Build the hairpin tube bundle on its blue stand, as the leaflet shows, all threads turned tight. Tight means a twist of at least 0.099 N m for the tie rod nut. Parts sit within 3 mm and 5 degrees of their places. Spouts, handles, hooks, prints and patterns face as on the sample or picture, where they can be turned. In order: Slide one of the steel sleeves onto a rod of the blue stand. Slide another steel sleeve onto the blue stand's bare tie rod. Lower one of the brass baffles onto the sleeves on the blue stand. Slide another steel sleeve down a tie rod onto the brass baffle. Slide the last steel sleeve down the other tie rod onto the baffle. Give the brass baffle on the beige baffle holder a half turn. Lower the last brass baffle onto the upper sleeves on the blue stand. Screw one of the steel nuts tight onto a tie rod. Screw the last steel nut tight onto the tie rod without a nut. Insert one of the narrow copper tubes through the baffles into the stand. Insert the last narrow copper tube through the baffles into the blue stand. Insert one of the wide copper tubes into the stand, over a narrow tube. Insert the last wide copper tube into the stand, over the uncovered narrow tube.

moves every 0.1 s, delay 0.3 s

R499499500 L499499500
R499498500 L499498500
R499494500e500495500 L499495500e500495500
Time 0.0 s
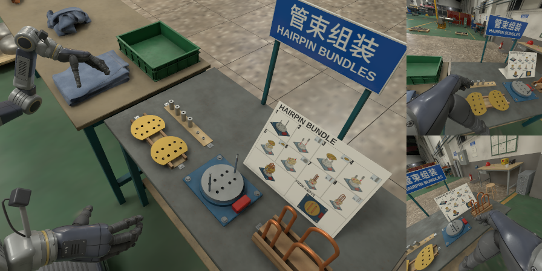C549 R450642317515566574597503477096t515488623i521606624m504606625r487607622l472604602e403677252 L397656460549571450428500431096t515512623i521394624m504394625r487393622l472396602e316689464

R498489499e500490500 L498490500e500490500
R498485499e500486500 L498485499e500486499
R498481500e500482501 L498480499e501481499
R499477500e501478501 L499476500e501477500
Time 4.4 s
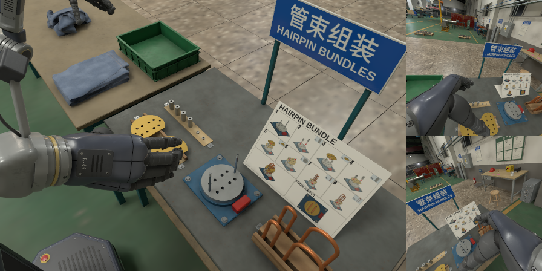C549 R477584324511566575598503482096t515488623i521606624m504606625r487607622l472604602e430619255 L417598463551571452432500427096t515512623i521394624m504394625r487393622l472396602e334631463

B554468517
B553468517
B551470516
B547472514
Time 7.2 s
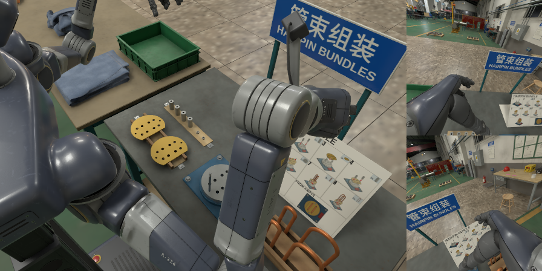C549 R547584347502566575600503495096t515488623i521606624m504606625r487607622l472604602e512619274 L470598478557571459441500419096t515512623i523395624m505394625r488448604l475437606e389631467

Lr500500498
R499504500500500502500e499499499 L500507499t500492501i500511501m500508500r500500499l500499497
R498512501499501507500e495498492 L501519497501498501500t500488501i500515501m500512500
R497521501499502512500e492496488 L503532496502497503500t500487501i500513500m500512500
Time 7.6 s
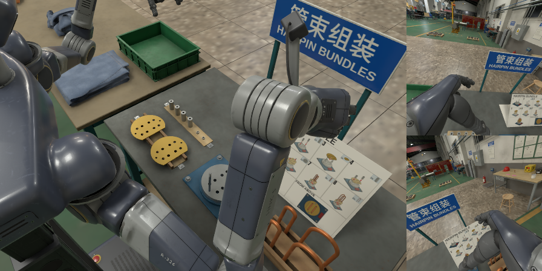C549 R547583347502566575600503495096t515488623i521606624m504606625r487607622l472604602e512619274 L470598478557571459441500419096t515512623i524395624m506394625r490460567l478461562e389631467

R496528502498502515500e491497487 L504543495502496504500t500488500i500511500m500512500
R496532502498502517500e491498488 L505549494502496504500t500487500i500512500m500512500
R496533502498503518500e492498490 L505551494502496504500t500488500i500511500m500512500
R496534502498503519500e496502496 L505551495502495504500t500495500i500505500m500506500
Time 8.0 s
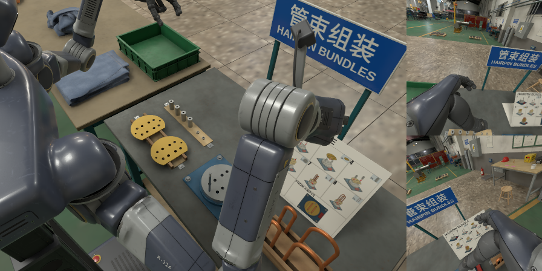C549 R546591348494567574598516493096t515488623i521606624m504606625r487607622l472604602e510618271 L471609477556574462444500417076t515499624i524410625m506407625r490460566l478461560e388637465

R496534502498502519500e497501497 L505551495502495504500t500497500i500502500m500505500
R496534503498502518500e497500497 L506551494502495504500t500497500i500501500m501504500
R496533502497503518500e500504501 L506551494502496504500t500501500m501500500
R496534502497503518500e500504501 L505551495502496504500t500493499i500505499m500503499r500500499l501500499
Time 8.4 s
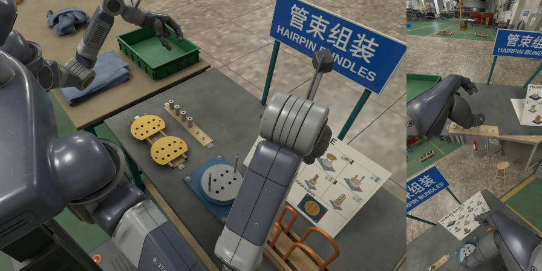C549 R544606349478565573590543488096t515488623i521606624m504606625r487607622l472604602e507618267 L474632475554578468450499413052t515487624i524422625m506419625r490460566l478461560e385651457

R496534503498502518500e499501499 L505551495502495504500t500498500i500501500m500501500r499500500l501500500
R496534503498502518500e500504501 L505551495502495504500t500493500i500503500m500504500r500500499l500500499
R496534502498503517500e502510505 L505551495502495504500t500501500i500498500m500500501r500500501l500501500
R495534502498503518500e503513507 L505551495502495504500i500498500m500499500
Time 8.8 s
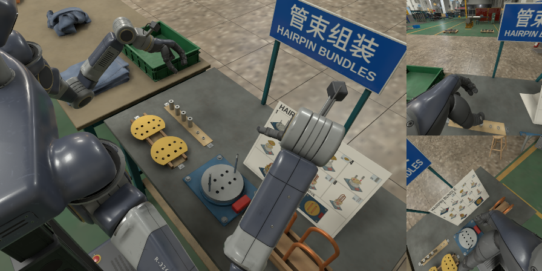C549 R542621350464559572574566483096t515488623i521606624m504606625r487607622l472604602e506620266 L477655473551582474456498410045t515483624i524425625m506422625r490460566l479461559e383664446

R495534503497502518500e503511507 L505551495502495504500
R496534503497502518500e503504505 L506551494503496504500
R496535503498502518500e503504505 L506551494503496504500
R495533502498503517500 L505549495502495504500
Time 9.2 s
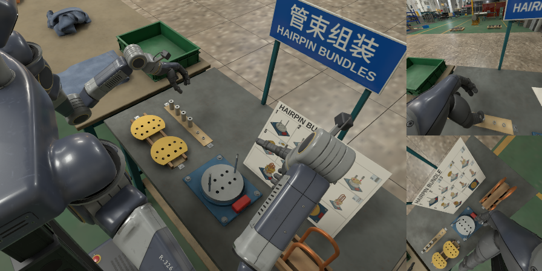C549 R541636351451549572552583478096t515488623i521606624m504606625r487607622l472604602e506624267 L480678471547586480463498407045t515483624i524423625m506423625r490460566l479461560e381673434

R495531502498503516500 L504546496502495504500
R496526502498502513500 L503538496502497503500
R496518502498501509500 L502527497501498502500
R497510501499501505500 L500515499
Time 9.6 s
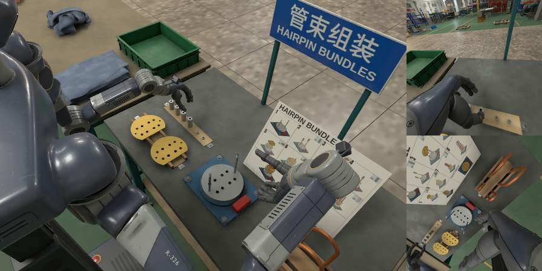C549 R539651352442537572527593474096t515488623i521606624m504606625r487607622l472604602e507627269 L482701469543589486469499405046t515483624i524423625m506422625r490460567l479461560e381678423

L499505500500499500500
hold
hold
hold
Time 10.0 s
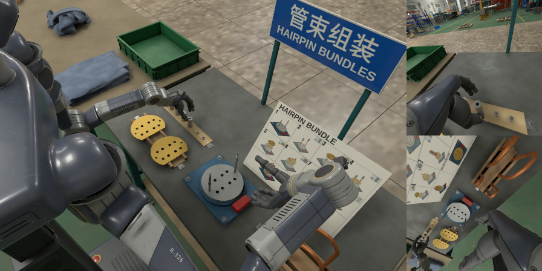C549 R538658353439531573514595472096t515488623i521606624m504606625r487607622l472604602e507632272 L484711468541591488472500404046t515483624i524423625m506422625r490460567l479461560e382680420

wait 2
R498498500 L498499500
R497498500
L498499500
hold
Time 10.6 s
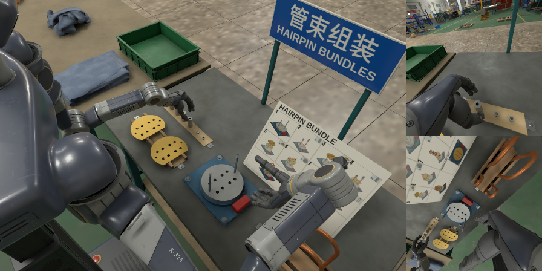C549 R538658353439531573515595472096t515488623i521606624m504606625r487607622l472604602e507632272 L484711468541591488472500404046t515483624i524423625m506422625r490460567l479461560e383680420

hold
L499508501t500496500i500504500m500504500
L499516501t500495500i500505500m500505500
L499520500i500505500m500505500
L499521501t500496500i500505500m500505500e499500500
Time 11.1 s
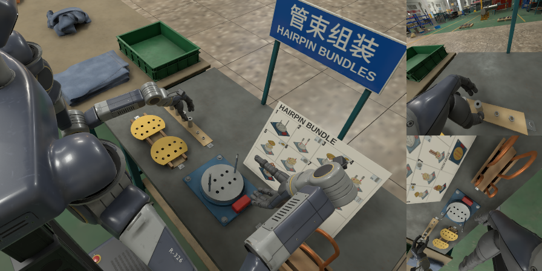C549 R538658353439531573515595472096t515488623i521606624m504606625r487607622l472604602e507632272 L483711468541591488472500404046t515483624i524423625m506422625r490460567l479461560e382680419

L499518501t500497500i500504500m500505500e500499502
L499513501t500497500i500504500m500505500
L499507500t500497500i500504500m500505500
L499502500t500496500i500504500m500505500
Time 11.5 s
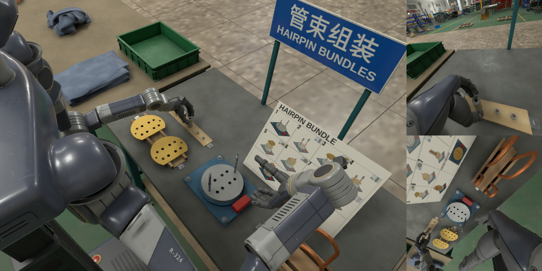C549 R538658353439531573515595472096t515488623i521606624m504606625r487607622l472604602e507632272 L484719468541591488472500404035t515478624i524429625m506429625r490460567l479461560e382680418

Lt500496500i500505500m500505500
L498501500500500500500t500496500i500502500m500501500
Lt500496500i500499500m500499500
Lt500496500
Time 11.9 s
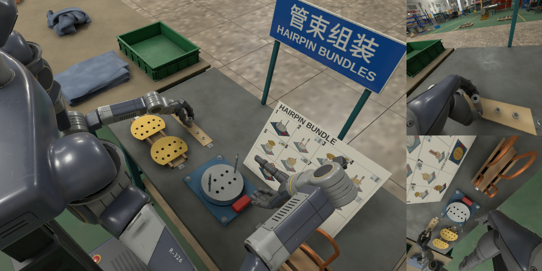C549 R538658353439531573515595472096t515488623i521606624m504606625r487607622l472604602e507632272 L484723469541591488472500404026t515475624i524434625m506435625r490460566l479461560e382680418

Lt500496500
L499501499t500496500
Lt500496500
Lt500499499i500502499m500502499r500500499
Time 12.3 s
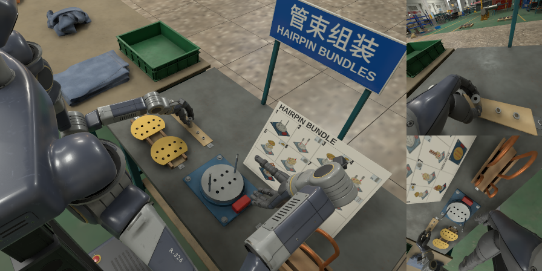C549 R538658353439531573515595472096t515488623i521606624m504606625r487607622l472604602e507632272 L484723469541591489472501404020t515469624i524434626m506434626r490460567l479461560e382680418

Lt500494498i499505499m500505498r500500498l500499499
Lt501489496i499507498m500507497r500500497l501500497
Lt501487496r500500497l501500497
Lr500500497l501499497
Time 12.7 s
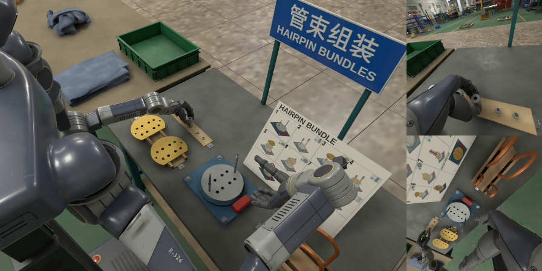C549 R538658353439531573515595472096t515488623i521606624m504606625r487607622l472604602e507632272 L484723469541591489472501404018t515467624i524434625m507435625r490460566l479461559e382680418

L498499499m499506498r500500497l501499497
L498489499r500500497
L500477498t501490497i499505499m499505498r500500497l500500498
L505467491500501500500t502489497i499506499m500506498r500499497l500500498
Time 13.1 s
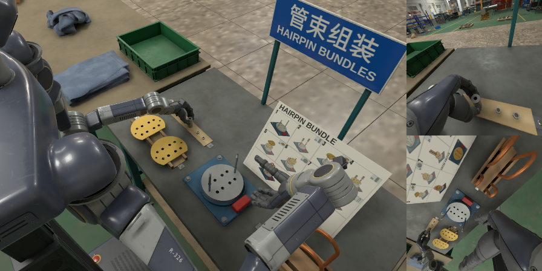C549 R538658353439531573515595472096t515488623i521606624m504606625r487607622l472604602e507632272 L484723469540591489472501404016t515466624i524435625m507436625r490460562l479460556e382680418

L510464482500503500500t502493498i499504499m500505499l500500498
L516468471501505501500t502491497i500505498m500505498r500499498l500499498e509495514
L522474463501507501500t501490497i499506498m500505498e514494516
L525476460501507501500t501488496m500506497r500499499e518493516
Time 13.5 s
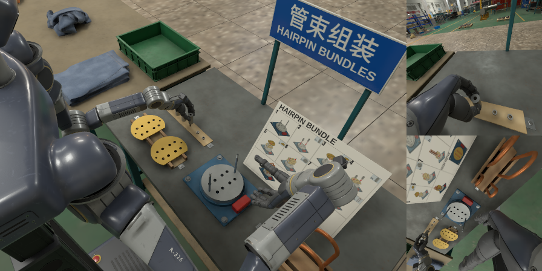C549 R538658353439531573515595472096t515488623i521606624m504606625r487607622l472604602e507632272 L486713466540591488471500404016t515466624i523435625m506436625r490460559l479460553e383680419

L524477460501507501500m500506498l500499499e522491516
L524476459501507501500i499506499r499499499e526490516
L523476459501507501500r499499499e530488515
L523476459501507501500e532486513
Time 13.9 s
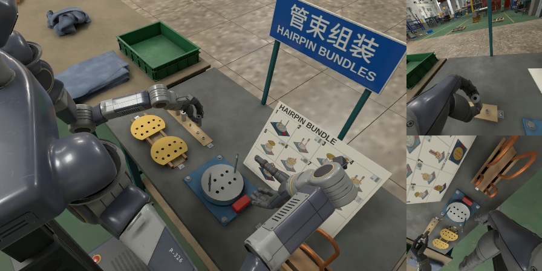C549 R538658353439531573515595472096t515488623i521606624m504606625r487607622l472604602e507632272 L496701450537592486462501407016t515466624i523435625m506436625r490459557l478459551e389677425

L524476460500507501500e535484510
L524477460500507501500e537483506
L524477460501507501500e538482502
L525480459501507500500e539481497
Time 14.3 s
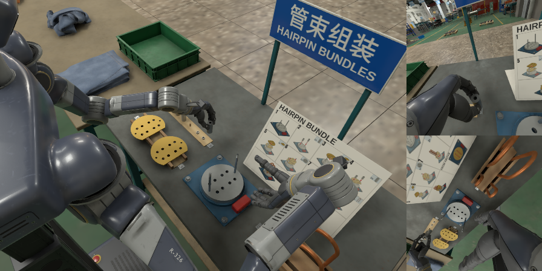C549 R538658353439531573515595472096t515488623i521606624m504606625r487607622l472604602e507632272 L507691431534593484452502412015t515466624i523435625m506436625r490458556l478458551e401672431

L526485458500506500500e538481492
L526492460500504500500e536483487
L525498464e531485484
L518502474500501500500
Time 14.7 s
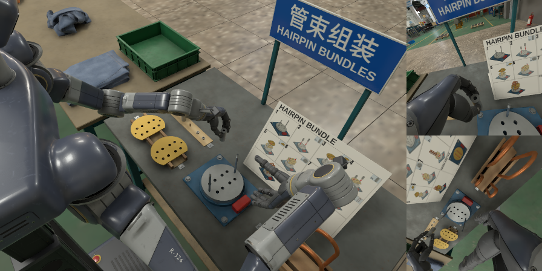C549 R538658353439531573515595472096t515488623i521606624m504606625r487607622l472604602e507632272 L519682413531593481444502417015t515466624i523435625m506436625r490458556l478458551e418664432

L511502484
L504501493
hold
L498499501
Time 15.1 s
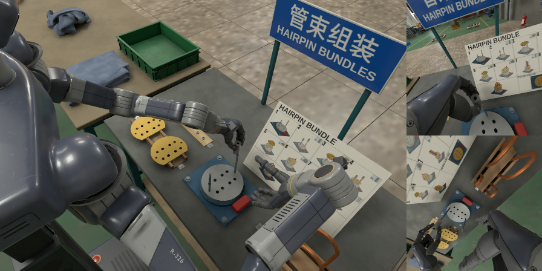C549 R538658353439531573514595472096t515488623i521606624m504606625r487607622l472604602e507632272 L529682399529594481441502419015t515466624i523435625m506436625r490458556l478458551e431658426

hold
hold
L498500501500500497500
L497500502500500495500
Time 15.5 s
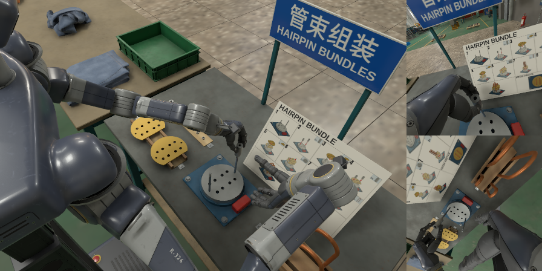C549 R538658353439531573515595472096t515488623i521606624m504606625r487607622l472604602e507632272 L530683398530594481441502419015t515466624i523435625m506436625r490458556l478458551e433657425

L496502501
L497504501500500498500
L498505501
L499504500
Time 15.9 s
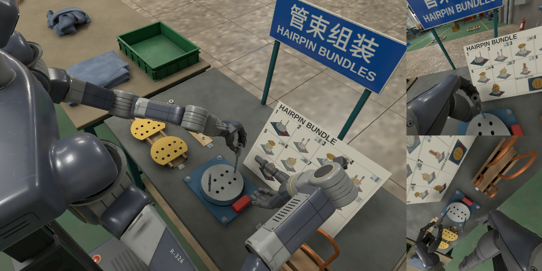C549 R538658353439531573514595472096t515488623i521606624m504606625r487607622l472604602e507632272 L530683398533592481441504419015t515466624i523435625m506436625r490458556l478458551e431659425

hold
hold
hold
hold
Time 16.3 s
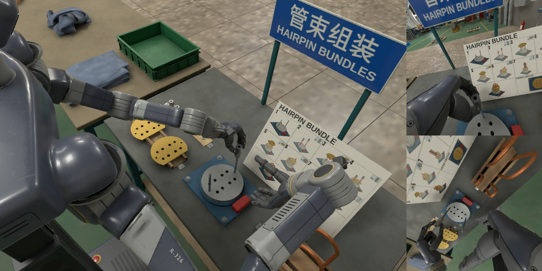C549 R538658353439531573515595472096t515488623i521606624m504606625r487607622l472604602e507632272 L529685399534592481441505419015t515466624i523435625m506436625r490458556l478458551e429660425

hold
L498509500
L498519500
L498528500
L498533501e494507497
L497535500t500489497i500507498r500499500e494506497
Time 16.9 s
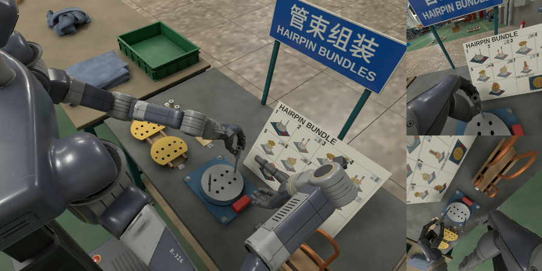C549 R538658353439531573515595472096t515488623i521606624m504606625r487607622l472604602e507632272 L529688399534592481441505419015t515466624i523435625m506436625r490458556l478458551e429661425

L498533501e495506496
L498527500
L498521500
L498515500t501487496i499507498m500506498
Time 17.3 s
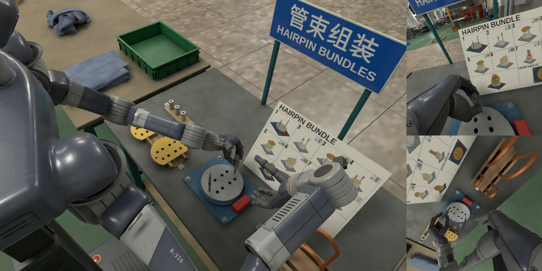C549 R538658353439531573515595472096t515488623i521606624m504606625r487607622l472604602e507632272 L529703399534592481441505419015t515466624i524435625m506436625r490457556l478458551e426664423

L498510500
L498504500
hold
hold
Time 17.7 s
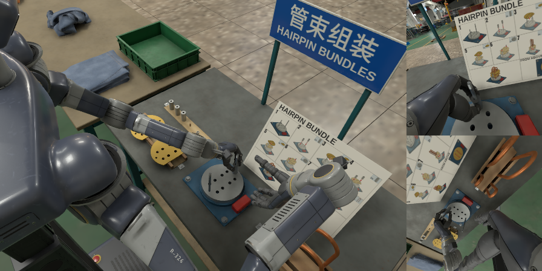C549 R538658353439531573515595472096t515488623i521606624m504606625r487607622l472604602e507632272 L529712399534592481441505419015t515466624i524435625m506436625r490457556l478458551e424666421

Lt501494498i499504499m500503499
L498499501t500501500i500501500m500501500
Lt500502500i500498500m500498500
L498498501t500502500i500497500m500497500
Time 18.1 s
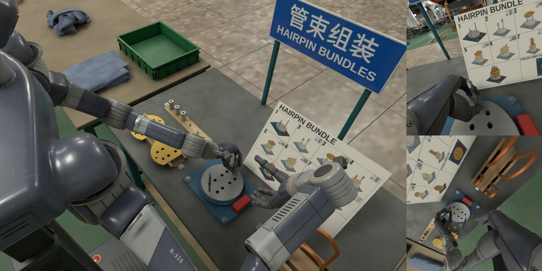C549 R538658353439531573515595472096t515488623i521606624m504606625r487607622l472604602e507632272 L529713399534592481441505419015t515466624i524435625m507436625r490457556l478458551e424667421

Lt500503500i500496500m500496500
L497496500t500509500i500493500m500492500r500501502l500501501
L494487502t500514500i500489500m500489500r500502504l501502505
L490477505t500512500i499493500r500501503l500501504
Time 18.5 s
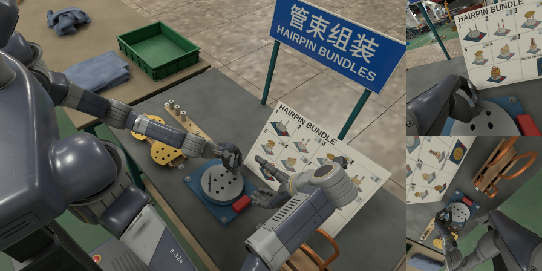C549 R538658353439531573515595472096t515488623i521606624m504606625r487607622l472604602e507632272 L529712399534592481441505419020t515468624i524433625m507434625r490457556l478458551e424667421

L486469510r500501506l501502504
L481467515500499500500l501501504e489500513
L476478527499497500500r500501505l501501504e481504514
L473492537499495500500r500500502e472509511
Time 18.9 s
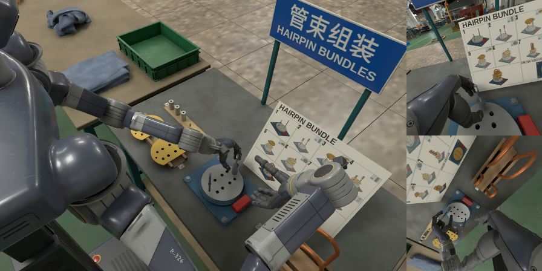C549 R538658353439531573515595472096t515488623i521606624m504606625r487607622l472604602e507632272 L526706400534592481441505419044t515482624i524423626m507423626r490459560l478460555e422667423

L473500541499495500500r500500502
L473503542499495500500r500500501
L473504543499494500500
L473504542499494500500e470509499
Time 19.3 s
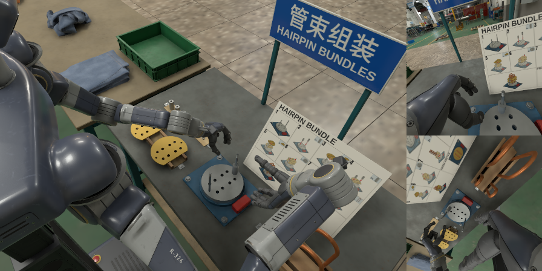C549 R538658353439531573515595472096t515488623i521606624m504606625r487607622l472604602e507632272 L516698413536592482446504416046t515483624i524423626m507422626r490460565l479461559e413670428

L472504542500494500500e472507498
L472504543500495500500
L473504543499495500500
L473505542499494500500
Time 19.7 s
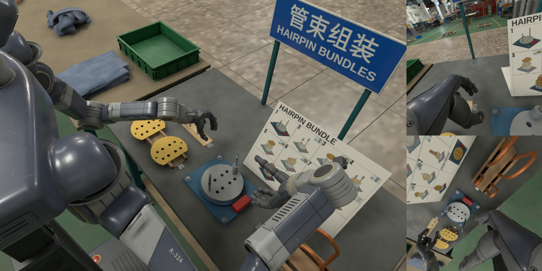C549 R538658353439531573515595472096t515488623i521606624m504606625r487607622l472604602e507632272 L504700432537591483453503412046t515483624i524423626m507422626r490460566l479461559e398675428

L473506542499494500500
L473508542499494500500e484502496
L473511541499495500500e486501497
L474514540499495500500e488501497
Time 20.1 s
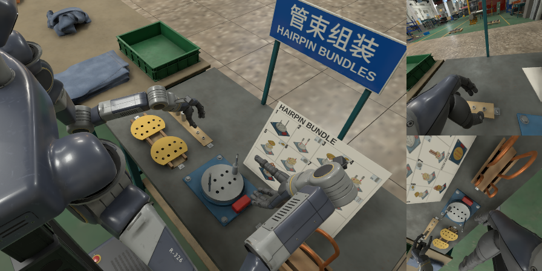C549 R538658353439531573515595472096t515488623i521606624m504606625r487607622l472604602e507632272 L493702451539591485461502408046t515483624i524423626m507422626r490460566l479461559e388678424

L476515538500495500500e491501498
L479514533500495500500e493500500
L484510524
L489506516500498500500
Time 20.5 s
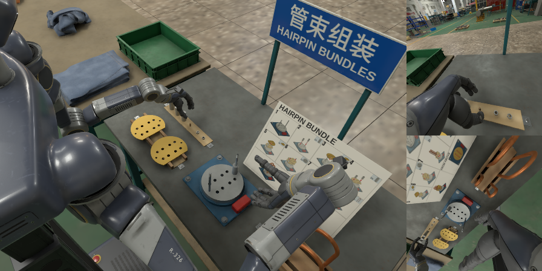C549 R538658353439531573515595472096t515488623i521606624m504606625r487607622l472604602e507632272 L482707469540591487468501405046t515483624i524423626m507422626r490460566l479461559e381679421

L494503507
hold
hold
hold
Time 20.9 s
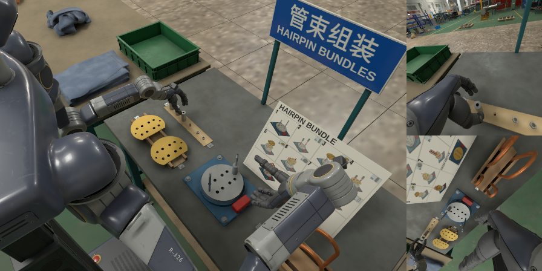C549 R538658353439531573515595472096t515488623i521606624m504606625r487607622l472604602e507632272 L476712479540591488472500404046t515483624i524423626m507422626r490460566l479461559e379679421

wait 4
L499507499t500495500i500505500m500506500
L499515500500500499500
L499520500i500505500m500506500
L499520500t500497500i500505500m500506500
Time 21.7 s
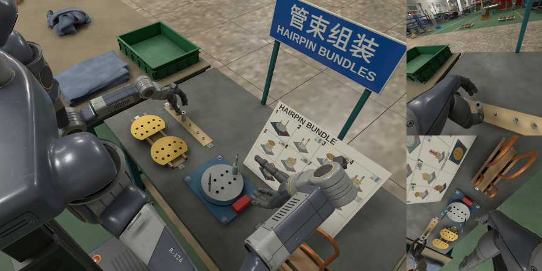C549 R538658353439531573515595472096t515488623i521606624m504606625r487607622l472604602e507632272 L476712479540591489472500404046t515483624i524423626m507422626r490460566l479461559e379679421

L499517500t500497500i500505500m500506500
L499513500t500497500i500506500m500506500
L499507500t500496500i500506500m500506500
Lt500496500i500506500m500501500
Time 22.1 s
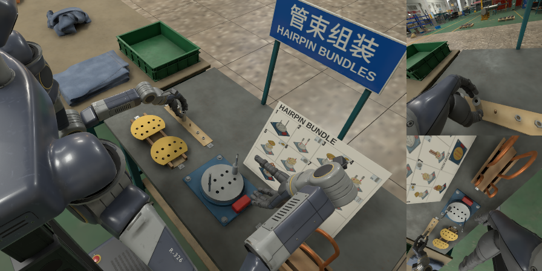C549 R538658353439531573515595472096t515488623i521606624m504606625r487607622l472604602e507632272 L476720478541591489472500404034t515478624i524429626m507430626r490460566l479461559e379679419

Lt500496500i500506499
Lt500496500i500501499
Lt500496500
Lt500496500i500499500
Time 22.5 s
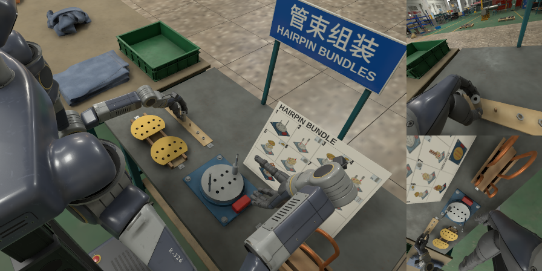C549 R538658353439531573515595472096t515488623i521606624m504606625r487607622l472604602e507632272 L476723479541591489472501404023t515474624i524436626m507436626r490460566l479461559e379680419

Lt500496500
Lt500499500m500502499
Lt500495499i499504499m499504499r500500499
Lt501490497i499507498m499507498r500500497l500500498
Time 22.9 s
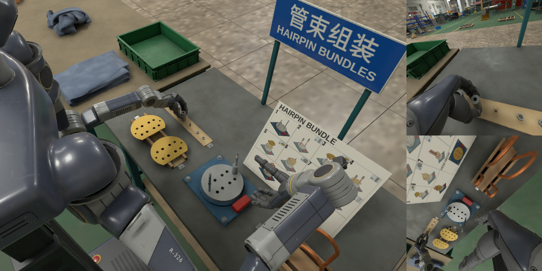C549 R538658353439531573515595472096t515488623i521606624m504606625r487607622l472604602e507632272 L476723479541591489472501404019t515470624i524436625m507435626r490460566l479461559e379680419

L499499499t501487496i499507498m500507498l501500497
L499490499r500500497
L499478497t501489497r500500497l501499497
L500469490t501491497r500500497e498499504
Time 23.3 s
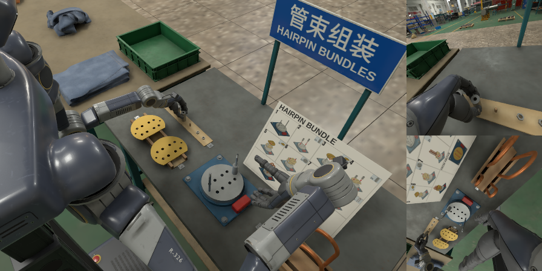C549 R538658353439531573515595472096t515488623i521606624m504606625r487607622l472604602e507632272 L476723479541591489472501404017t515469624i524437625m506437625r490460565l479461559e379680419

L503467479500502500500m499505498r500500497l500500498
L506472467500504500500t501490497m499506498r500499497l500500498
L508478457500505501500t502488497l500500498
L509481453501505501500t502486496i499507498m500507497r500499497l500499498
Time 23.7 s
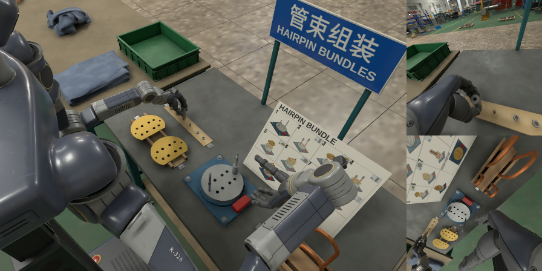C549 R538658353439531573515595472096t515488623i521606624m504606625r487607622l472604602e507632272 L477715477541591489472500404016t515468624i524437625m507437625r490460561l479461555e379680419

L510482453501506501500
L509482453500506501500r500499498l500499499
L509482453500506501500m500506498l500499499e505499502
L509482453501505500500e506498507
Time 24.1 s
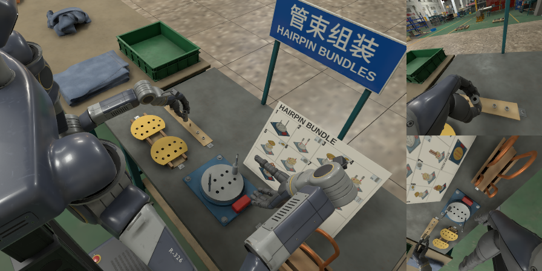C549 R538658353439531573515595472096t515488623i521606624m504606625r487607622l472604602e507632272 L480705459539591487466501406016t515468624i524437625m506437625r490459558l479460552e380681414

L509481453501505500500r499499499l500499500
L508481453500506501500
L509482453500506501500
L509482453501506501500
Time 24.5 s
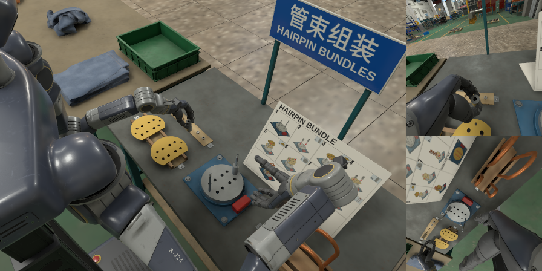C549 R538658353439531573515595472096t515488623i521606624m504606625r487607622l472604602e507632272 L485697438537592485458502409016t515468624i524438625m506437626r490458556l478459551e382681413

L509481453501506501500
L509481453500505501500e537488516
L510483453500505501500e540486512
L512486454500505501500e543486504
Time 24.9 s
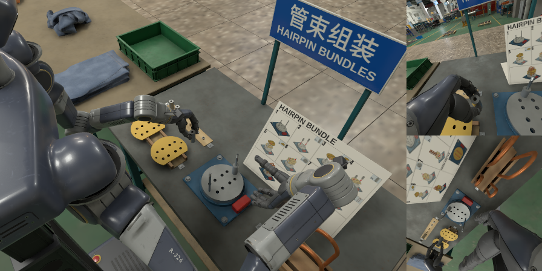C549 R538658353439531573515595472096t515488623i521606624m504606625r487607622l472604602e507632272 L489689417534593483450502413016t515468624i524438625m506437626r489457556l478458551e390679420

L515490454500504500500e543485497
L519495457500503500500
L520500462500502500500
L516502473
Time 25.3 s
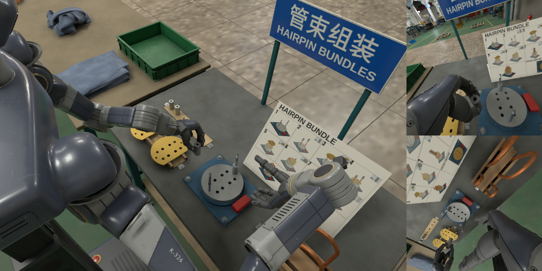C549 R538658353439531573515595472096t515488623i521606624m504606625r487607622l472604602e507632272 L495682396531593481444502417016t515468624i524438625m506437626r489457556l478458551e408673424

L510502484
R498499501 L504501493
hold
hold
